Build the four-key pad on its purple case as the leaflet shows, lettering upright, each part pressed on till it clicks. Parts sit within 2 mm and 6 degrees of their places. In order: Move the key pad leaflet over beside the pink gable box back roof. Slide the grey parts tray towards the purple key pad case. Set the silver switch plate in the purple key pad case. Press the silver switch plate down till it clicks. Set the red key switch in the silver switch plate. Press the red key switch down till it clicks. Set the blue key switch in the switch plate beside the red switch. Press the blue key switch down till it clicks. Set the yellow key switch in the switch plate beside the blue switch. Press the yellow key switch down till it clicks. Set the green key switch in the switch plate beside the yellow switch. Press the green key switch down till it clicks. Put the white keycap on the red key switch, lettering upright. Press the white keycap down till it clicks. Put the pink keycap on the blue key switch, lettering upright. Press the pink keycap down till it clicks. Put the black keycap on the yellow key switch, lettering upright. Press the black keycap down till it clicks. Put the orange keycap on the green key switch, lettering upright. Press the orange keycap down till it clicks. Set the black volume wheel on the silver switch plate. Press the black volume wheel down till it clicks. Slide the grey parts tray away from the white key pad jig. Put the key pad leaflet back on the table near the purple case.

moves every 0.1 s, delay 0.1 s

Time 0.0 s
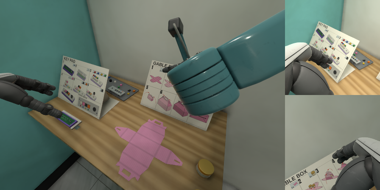C538 R530541334476545586596500527096t515488623i521606624m504606625e580494291 L444549305555573540560498420096t515512623i521394624m504394625e368534237 E487538

hold
R500498500 L500498500
R500492499e503502505 L500492499e501501503
R500485499e505501508 L500485499e502499504
R501480499e505495506 L501480499e503494503
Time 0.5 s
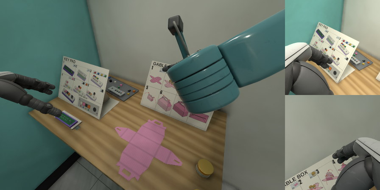C538 R530541334476545586596500527096t515488623i521606624m504606625e581497293 L443548306555573540560498420096t515512623i521394624m504394625e369536238 E487538

R501475499501500500500e505489501 L501476499e504490503
R500472500e504485498 L500472500501500500500e505488504
R500476500e503483497 L500475500e504487502
R500479500e502483497 L500479500e503486500
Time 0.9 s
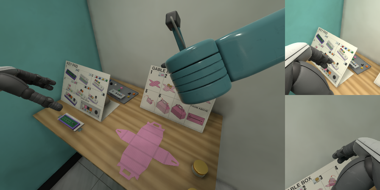C538 R529539337476544586596500527096t515488623i521606624m504606625e582502297 L443546309556573540560498420096t515512623i521394624m504394625e369541243 E487538

R500480500e501483498 L500481500e503487500
R500480500e501483498 L500480500e504486500
R500480500e501482498 L500480500e503486500
R500480500e501482498 L500479501e504486501
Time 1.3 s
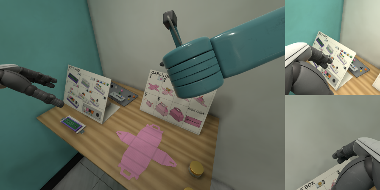C538 R528539340476544586596500527096t515488623i521606624m504606625e582503299 L442547312556573540560498420096t515512623i521394624m504394625e370544246 E487538

R500480501e501482498 L500479501e504486501
R500479501e501482498 L500480501e504486501
R500480500e501483499 L500481500499500500500e504487502
R499481500499500500500e500483499 L500481500e505489502
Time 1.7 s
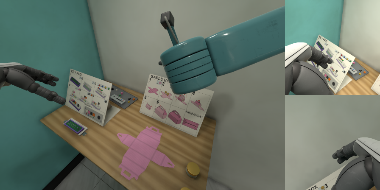C538 R528540343476544586596500527096t515488623i521606624m504606625e582505300 L442547315556573540560498420096t515512623i521394624m504394625e371548248 E487538

R499486501e499484500 L500486501e504492500
R500493501e499490501 L499493501e504499502
Le504504503
hold
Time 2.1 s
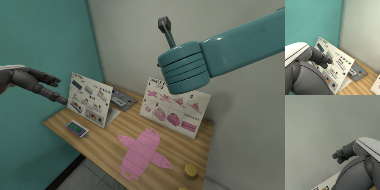C538 R527542345476545586596500527096t515488623i521606624m504606625e582506302 L441550317556573540560498420096t515512623i521394624m504394625e373552251 E487538

hold
hold
hold
R505512500493503504500t500505501i500495501m500494500e504498497 L506504505500501496500
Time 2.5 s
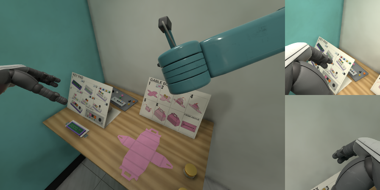C538 R527542345476545586596500527096t515488623i521606624m504606625e582506302 L441549316555573540560498420096t515512623i521394624m504394625e373553251 E487538

R510527499484505508500t500511501i500489501m500489500e508497494 L512510511500502491500
R514538494477508512500t500511501i500488501m500488500e513495491 L517515515501502487500
R515543489473511515500t500512500i500489500m500488500e517501493 L520518517501502485500
R512543483472512518500t500512500i500489500m500488500e520512497 L520520517501502483500
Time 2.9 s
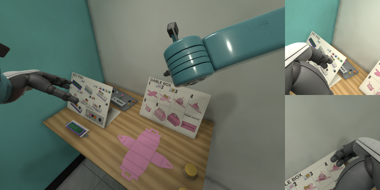C538 R532555342476562575597519516080t515499624i521593626m504595625e585505300 L447554321566564539557490419096t515512623i521394624m504394625e374557252 E487538

R508539480472512519500t500512500i500489500m500488500 L519521517500501482500
R504533478473513520500t500512500i500489500m500488500 L518523515500500482500
R499528476474515521500t500511500i500490500m500489500 L516524513499500482500
R495522475475516521500t500509499i500495499m500497499 L514526510499499482500
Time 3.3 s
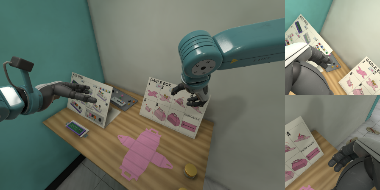C538 R534572333467579551587547484050t515514624i521579626m504579625e594512299 L456563328581545537551475418096t515512623i521394624m504394625e378569252 E487538

R492517475476516521500t500499500i500498500m500499500 L511527509499498482500
R489511477477516521500t500501500i500498500m500498500 L509529508498497482500
R486506479478517521500t501510498i500492499m500495499 L507531507496496482500
R484500482479519522500t500501500i500499500m500498500 L505533504496495483500
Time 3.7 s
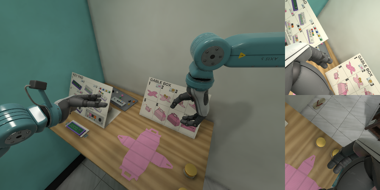C538 R530578322451581533561558446041t515518624i521574625m504575625e601520298 L461574332589523539545459420096t515512623i521394624m504394625e382582247 E487538

R483495485479519522500t500507499i500495499m500497500 L502535502495495484500e509524481
R482491489479520521500t499496501i500503501m500501501 L500535500495494485500e508521480
R482487493480520521500 L498536498494494487500e510520479
R483483498480521520500 L496536496494494488500e510519478
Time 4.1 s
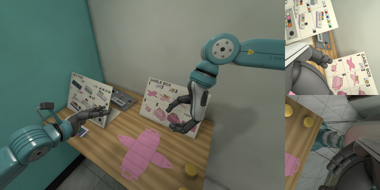C538 R521575315436572526521550416035t515523624i521572625m504573625e608527295 L462588333589505545539443427096t515512623i521394624m504394625e386593239 E487538

R485480502480522520500i500501500 L495535495494494489500
R486478508480522520500 L494534494493494490500
R489477512480522520500 L493533492493494491500
R492476517480523519500 L492533491493494492500
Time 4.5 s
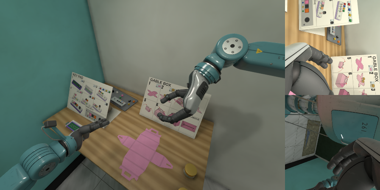C538 R514566317425559530480523405039t515520624i521574626m504574625e612532291 L459603331585495552535431437096t515512623i521394624m504394625e390600230 E487538

R495475521480523518500 L492533490493494492500
R499476524481523518500 L492532489493494493500
R502477528480523518500 L492531487493494494500e506506480
R507478531480523517500 L492531486493494494500e505504480
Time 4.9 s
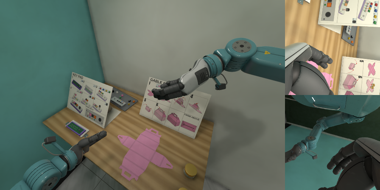C538 R513555327423549541446485417039t515520624i521574626m504574625e616537287 L455617326580492560532421448096t515512623i521394624m504394625e394604221 E487538

R511480534479524516500 L491531486493494494500e506504481
R515483535479524516500 L491530485493494495500e506504481
R519486536479523516500 L492529484493494495500
R523489538479523516500 L491528483493494495500
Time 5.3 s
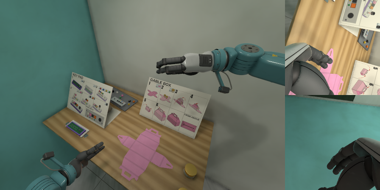C538 R518547343428546552431448450039t515520624i521574626m504574625e619539283 L451630320573492568529413459096t515512623i521394624m504394625e396606212 E487538

R526492538478523516500 L491528482493495495500
R530496537478523515500 L491528481493495496500
R533499535478523515500 L491527480493495496500e509502480
R535504533477523515500 L491526479493494496500
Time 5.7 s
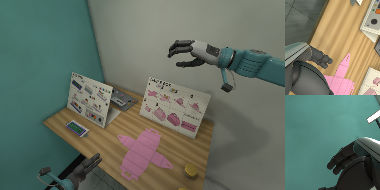C538 R531544359437549560436423495039t515520624i521574626m504574625e622542279 L447642313567495574525408471096t515512623i521394624m504394625e398607204 E487538

R538508532477523515500 L491525479493494496500
R540512529476522514500 L491525478493495496500
R540515526476522514500 L491524478493495496500
R541518522476522515500 L492523477493495497500
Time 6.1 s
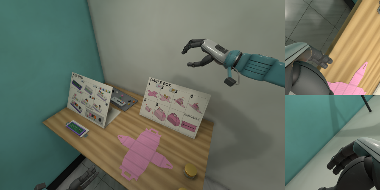C538 R548549372445558560461418542039t515520624i521574626m504574625e624543275 L443653303561499579521404482096t515512623i521394624m504394625e401607196 E487538

R541523518476521515500 L492523475493495497500
R541525514476521514500 L492522475493494497500e508498482
R540528510475521513500 L491522475493494497500e508498482
R539531504474520514500 L492521474494495497500
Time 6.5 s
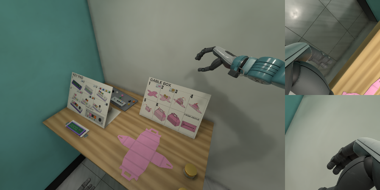C538 R566559379449567554497436576039t515520624i521574626m504574625e625542272 L439663293554505584518402494096t515512623i521394624m504394625e403605189 E487538

R537532500474520514500 L492519473494495497500
R535533495474520514500 L491519473493495497500
R532534490474520514500 L492519472493495498500
R529534486474519514500 L492517472494495498500
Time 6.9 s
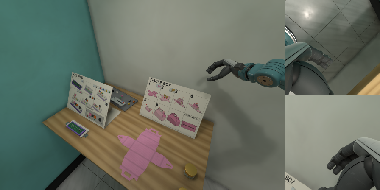C538 R581574378448575542533473590039t515520624i521574626m504574625e627543269 L435672282548511587513401505096t515512623i521394624m504394625e404603183 E487538

R527533482473519513500 L493516471494494498500
R523532477473518513500 L492516471494494498500
R520530473473518513500 L493515471494495498500e506493486
R516527471474517512500 L493514472494495498500
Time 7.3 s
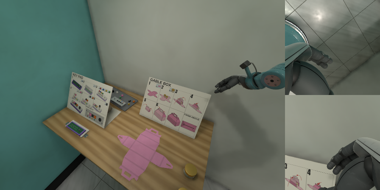C538 R592588368441576527558517579039t515520624i521574626m504574625e628544266 L431679269541518589510402515096t515512623i521394624m504394625e405600177 E487538

R511522472476514511500 L494512474494496498500
R507515479482510508500 L496508481496497499500
R504508487489506505500 L497505488498498500500
R502503494495502502500 L499502495499499500500
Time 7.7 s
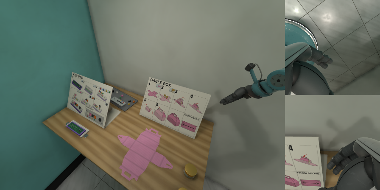C538 R596596358434574515567548557039t515520624i521574626m504574625e628545264 L429684260537523590507403522096t515512623i521394624m504394625e406598172 E487538

hold
R500500500 L500500500
hold
hold
B504505502
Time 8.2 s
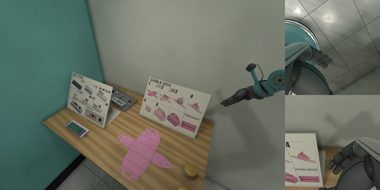C538 R596597356433573514567550556039t515520624i521574626m504574625e628545264 L429684259536524590506403523096t515512623i521394624m504394625e406597172 E487538

B512513506
B520522511
B526530515
B532537517
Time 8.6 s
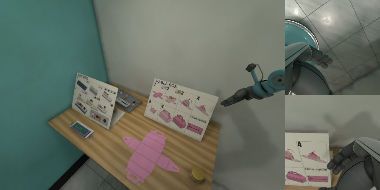C538 R596597356433573514566550556039t515520624i521574626m504574625e630545262 L428684259536524590507403523096t515512623i521394624m504394625e408597171 E487538

B537542519
B540546521
B541548523
B540547523
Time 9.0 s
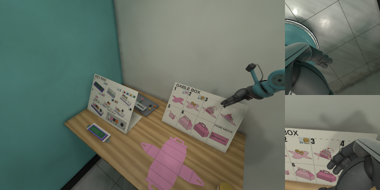C538 R596597356433573514566550556039t515520624i521574626m504574625e632545261 L429684259536524590507403523096t515512623i521394624m504394625e409597170 E487538

B538545521
B535541519
B531535517
B525528514
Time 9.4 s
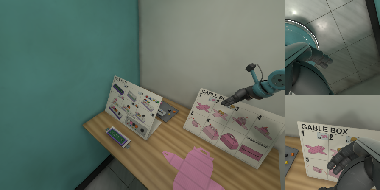C538 R596597356434573514567550556039t515520624i521574626m504574625e631545262 L429684259536524590506403523096t515512623i521394624m504394625e409597171 E487538

B518520509
B510511505
B504504502
B507504503
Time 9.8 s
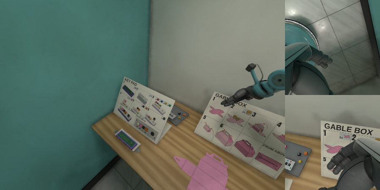C538 R596597356434574514567550556039t515520624i521574626m504574625e629545264 L429684259536524590506403523096t515512623i521394624m504394625e407597171 E487538

B517510506
B528517510
B537522513
B544527515
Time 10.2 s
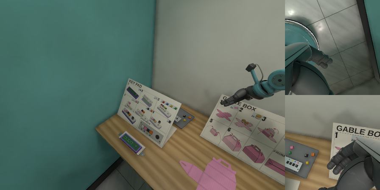C538 R596597357433573514566550556039t515520624i521574626m504574625e630545262 L429684259536524590507403523096t515512623i521394624m504394625e408597170 E487538

B549530516
B552532518
B553533519
B553533519
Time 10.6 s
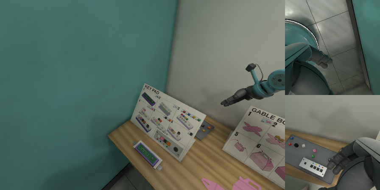C538 R596597356433573514566550556039t515520624i521574626m504574625e631545260 L429684259536524590506403523096t515512623i521394624m504394625e409597170 E487538

B551531518
B546528516
B540524514
B533520512
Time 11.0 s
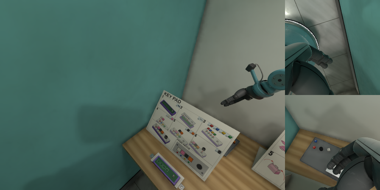C538 R596597356434573514567550556039t515520624i521574626m504574625e631545261 L429684258536524590506403523096t515512623i521394624m504394625e408597170 E487538

B525515509
B515509505
hold
hold
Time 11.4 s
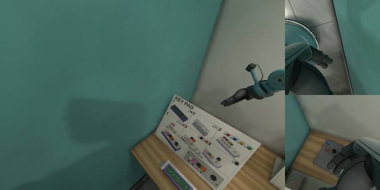C538 R596597356434574514567550555039t515520624i521574626m504574625e629545263 L429684258536524590506403523096t515512623i521394624m504394625e407597171 E487538

hold
hold
hold
hold
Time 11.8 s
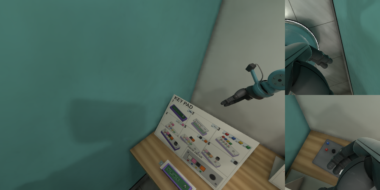C538 R596597356433573514567550556039t515520624i521574626m504574625e629545264 L429684259536524590506403523096t515512623i521394624m504394625e407597171 E487538

hold
E497501
E480505
E450511
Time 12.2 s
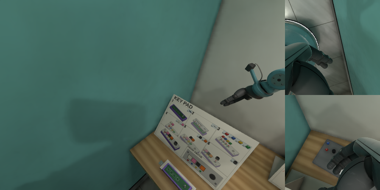C538 R595597357433573513566550556039t515520624i521574626m504574625e628545265 L428684258535524590506403523096t515512623i521394624m504394625e407597171 E486538

E416519
E391525
E380527
E385526
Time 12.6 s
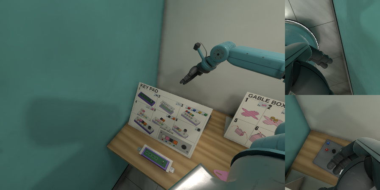C543 R542595384433573489542550576039t515520624i521574626m504574625e606543310 L422682232501524597498403524096t515512623i521394624m504394625e433595143 E465543

E407521
E442513
hold
hold
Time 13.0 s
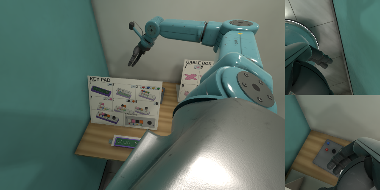C548 R481593390442573465510550586039t515520624i521574626m504574625e568541345 L426681204465524590489403521096t515512623i521394624m504394625e469593126 E443548

hold
hold
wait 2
R497504496
R494509491
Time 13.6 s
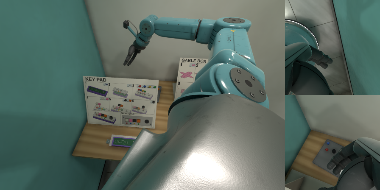C548 R478593390443573463509550586039t515520624i521574626m504574625e565541347 L426680203463524590489403521096t515512623i521394624m504394625e471593125 E442548

R491513487
R490516484
R491518484
R491520485500499500500
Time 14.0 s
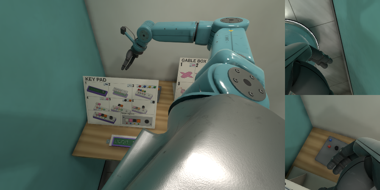C548 R474598385443573463509550586039t515520624i521574626m504574625e564541347 L426680203463524590489403521096t515512623i521394624m504394625e471593125 E442548

R492521486
R493521487
R494520488
R494518489
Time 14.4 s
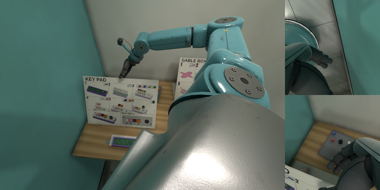C548 R471607379443573463508550586039t515520624i521574626m504574625e562542348 L426680203463524590489403521096t515512623i521394624m504394625e471593125 E442548

R496513492
R498508496
R499504498
hold
